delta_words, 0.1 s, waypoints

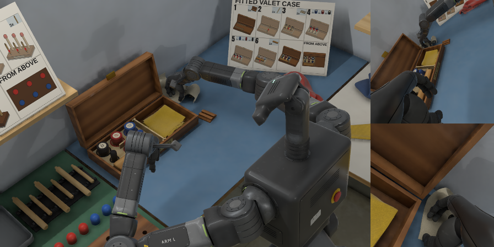R -108 1479 1709, -2 100 2, -69 -2 72, 32, tips 15 24 124, 24 70 125, 6 70 125, -10 40 66, -21 39 60. L -163 1303 1184, 0 100 0, -5 0 -100, 33, tips 15 -23 125, 24 -70 125, 6 -71 125, -10 -40 66, -22 -39 60. Base. Camera 1496, -3 69 72, 100 5 0

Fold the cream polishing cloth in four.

R down 3 tipaway 0 close 1t500500500i500500500m500500500l501500500 L left 1 up 1 open 1t500500500i500500500m500499500r500500500l500500500 B500500500
